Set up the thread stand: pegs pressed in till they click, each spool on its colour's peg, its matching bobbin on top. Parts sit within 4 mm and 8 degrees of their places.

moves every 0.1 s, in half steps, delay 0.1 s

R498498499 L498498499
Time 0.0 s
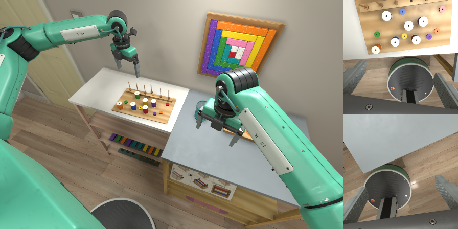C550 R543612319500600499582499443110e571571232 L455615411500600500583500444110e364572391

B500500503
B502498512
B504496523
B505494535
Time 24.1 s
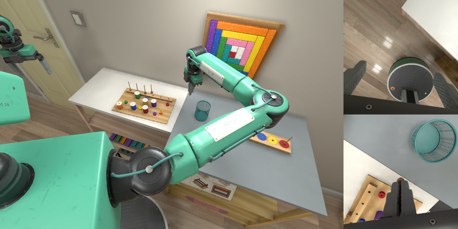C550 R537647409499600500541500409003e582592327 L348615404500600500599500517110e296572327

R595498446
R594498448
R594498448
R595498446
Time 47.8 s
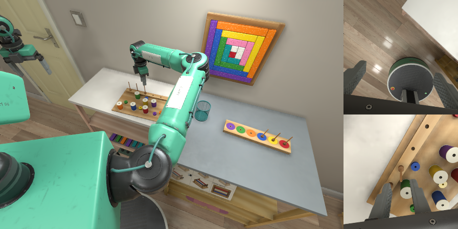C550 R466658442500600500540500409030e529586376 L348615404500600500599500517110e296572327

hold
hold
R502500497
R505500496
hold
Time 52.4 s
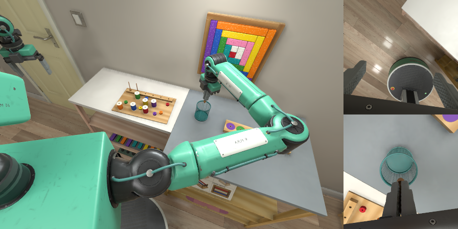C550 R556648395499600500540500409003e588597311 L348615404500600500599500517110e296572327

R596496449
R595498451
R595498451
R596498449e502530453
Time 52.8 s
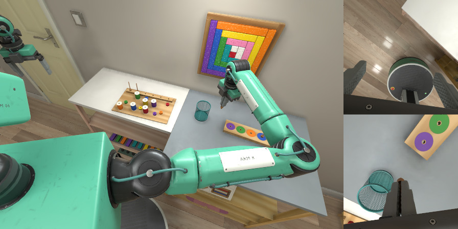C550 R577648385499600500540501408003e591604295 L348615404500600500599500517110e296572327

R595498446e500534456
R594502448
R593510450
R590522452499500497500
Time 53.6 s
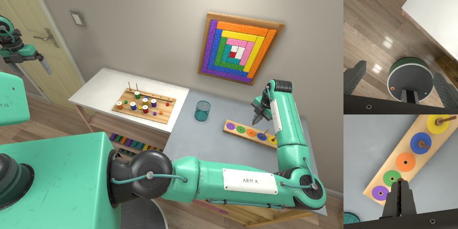C550 R616661365500600500540500408003e591614276 L348615404500600500599500517110e296572327

R512552491
R502528497
hold
hold
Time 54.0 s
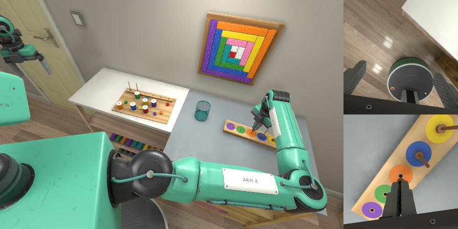C550 R617669364500600500540500408003e591614275 L348615404500600500599500517110e296572327

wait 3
R497496498
hold
R497496498
hold
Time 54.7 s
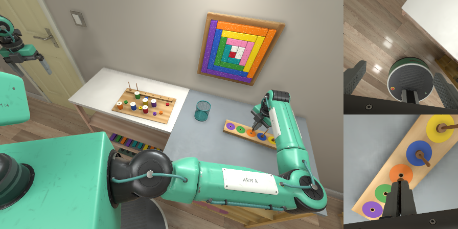C550 R617669364500600500540500408003e591614275 L348615404500600500599500517110e296572327

hold
hold
R499508497
R499520497
R499520497e500506504
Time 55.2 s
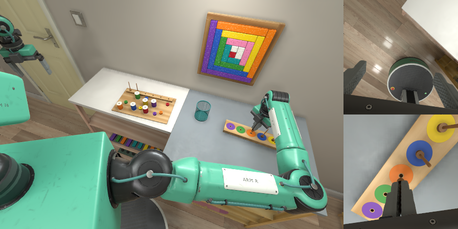C550 R617670364500600500540500408003e591613275 L348615404500600500599500517110e296572327

R499514497
R499510497
R499512497
R498514499
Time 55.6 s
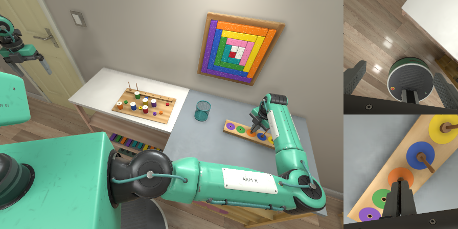C550 R617674364500600500540500408003e591614275 L348615404500600500599500517110e296572327

R498518499
R499524497
R499524497
R499526497
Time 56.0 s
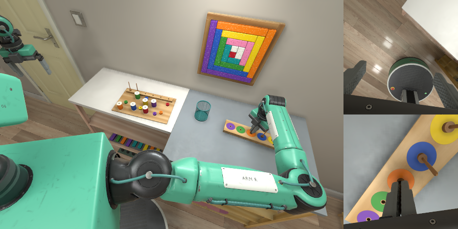C550 R617676364500600500540500408003e591614275 L347615404500600500599500517110e297572328

R499528497
hold
hold
R499512497
R499498497
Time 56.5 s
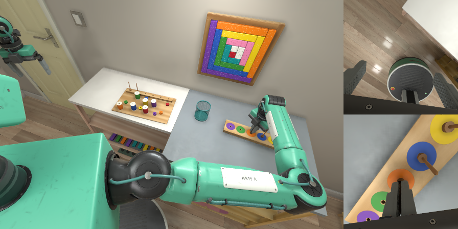C550 R617676364501600500540499408003e591613276 L347616404500600500599500517110e297572328

R499496497
hold
hold
hold
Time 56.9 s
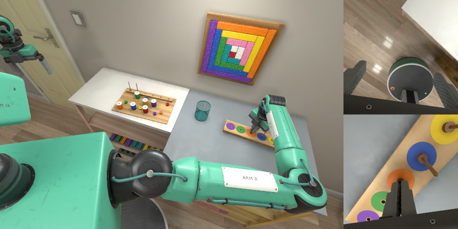C550 R617676364500600500540500408003e591613275 L348615404500600500599500517110e297572327

R498494499500500500523
Re499506502
hold
R498498496
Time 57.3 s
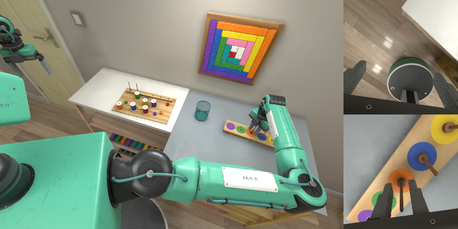C550 R617675364500600500540500408026e591614275 L348615404500600500599500517110e296572327

hold
hold
hold
R499466497
R498432499e499504502
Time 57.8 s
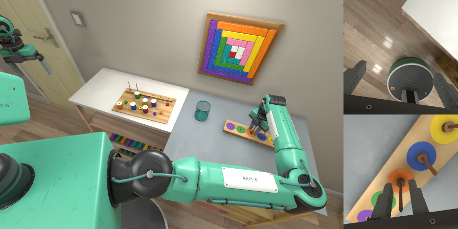C550 R617675364500600499540499408026e591614275 L348615404500600500599500517110e296572327

R493406500
R486398504
R458416517500498500500
R426444533500496500504e504490530
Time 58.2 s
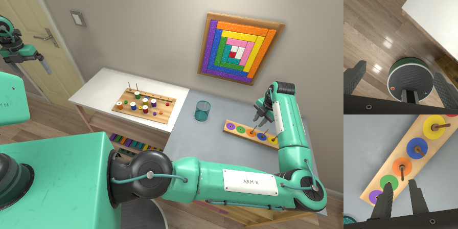C550 R615655365500600500540500408026e591613275 L348615404500600500599500517110e296572327

R405470545500494500500e503492539
R399488548500492500500
R397498547500490500500
R395500546499490502500
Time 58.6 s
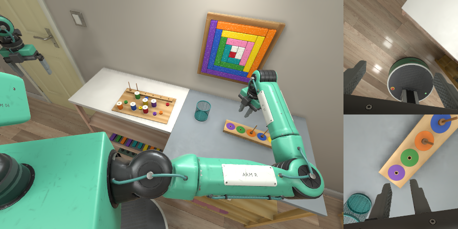C550 R595650375501600500545500410030e591611282 L348615404500600500599500517110e296572327

R395498546501490503500
R397498547502490501500
R397498547500490500500
R397498547500490500500
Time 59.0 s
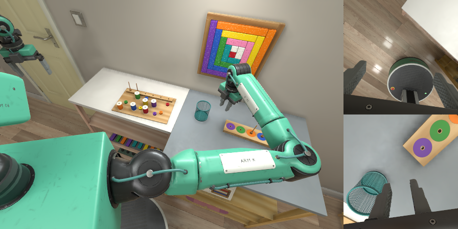C550 R574651386501600500551500414030e592605293 L348615404500600500599500517110e296572327

R397498547501488503500
R397496547501488503500
R397496547502488501500e475464585
R397498547500488500500e469462591
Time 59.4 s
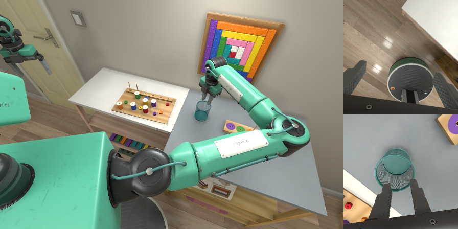C550 R549651398500600500559500419030e588596313 L348615404500600500599500517110e296572327

R397496547500486500500e463458589
R397498547502486501500
R397496547502488501500
R398498545500488500500
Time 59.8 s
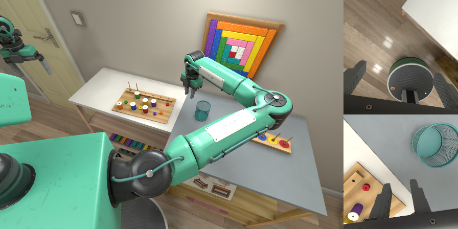C550 R527650409500600500567500425030e579588332 L348615404500600500599500517110e296573327

R397498547500488500500
R397496547502488501500
R399498548502488501500
R399498548502488501500e426484577
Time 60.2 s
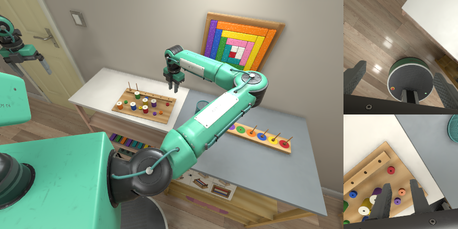C550 R508650419500600500572499431030e569585346 L348615404500600500599500517110e296573327

R397498547502488501500e417482577
R398498545500490500500
R400498546500490500500
R399498548502490501500
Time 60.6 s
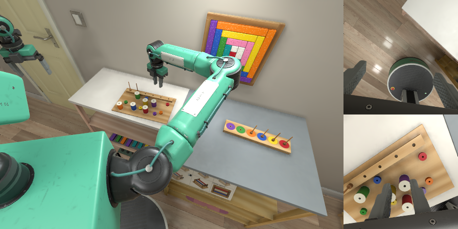C550 R487650429501600499578499437030e553582362 L348615404500600500599500517110e296572327

R399498548502490501500
R400498546502492501500
R402506546502494501500
R409516542502494501500e397512540
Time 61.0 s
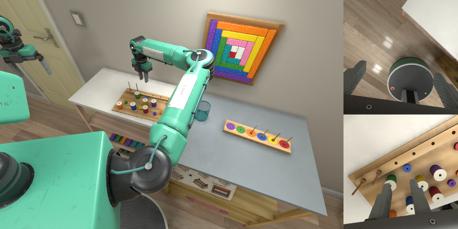C550 R462651442500600500582500443030e527583376 L347615404500600500599500517110e296572327

R437532529e424522528
R469538514e456526516
R491526504
hold
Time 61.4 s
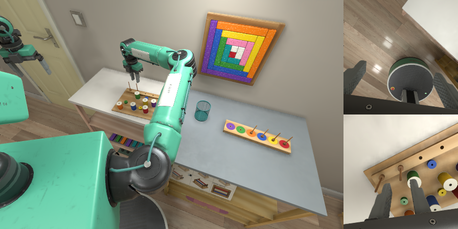C550 R453658446500600500583500444030e517586380 L347616404500600500599500517110e296572327

R504498498
R502498497500498500500
hold
R501498498500500500500
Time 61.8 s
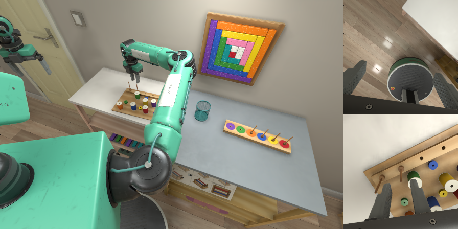C550 R453658446500600500583500445030e517587380 L347615404500600500599500517110e296572327

R503502499
R504516498
R502534497
R502560497
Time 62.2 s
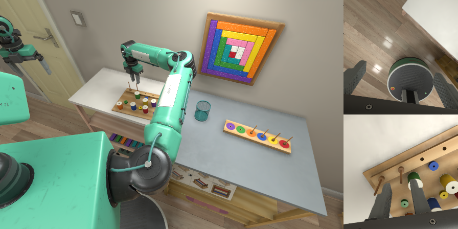C550 R453662446500600500583500445030e517589380 L347615404500600500599500517110e296572327

R501574498
R502564497
R501540498
R501518498
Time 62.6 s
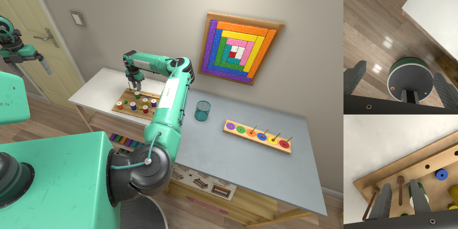C550 R454674446500600500583500445030e516595381 L347616404500600500599500517110e296572327

R500508496
hold
hold
R501498498500500500470
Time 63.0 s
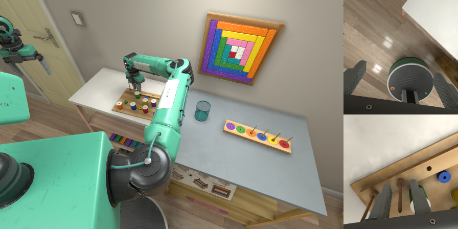C550 R453676446500600500583500445030e516596381 L347615404500600500599500517110e296572327

hold
hold
R501496498
hold
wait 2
